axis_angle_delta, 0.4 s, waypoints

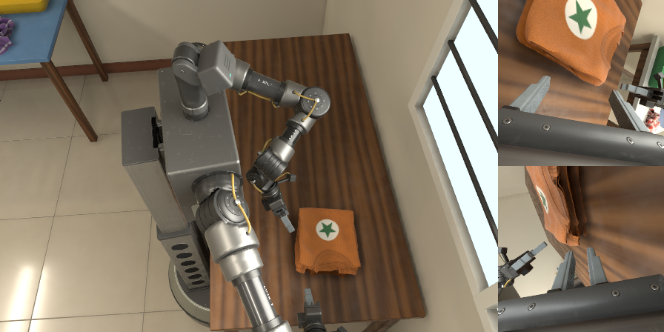R 288 -380 76, 11 88 -47, -6 -47 -88, 20. L 277 -133 137, 35 -52 -78, -3 -84 54, 94. Base. Camera 95 -693 1427, 6 53 -85, 98 -18 -4

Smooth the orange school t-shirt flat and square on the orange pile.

right position: 0.0 0.0 0.0; rotation: -0.28 0.85 0.44 0.2
left position: -0.4 -3.4 -3.0; rotation: -0.71 0.22 0.67 13.5; gripper: 8.8
base: 0.0 0.0 0.0
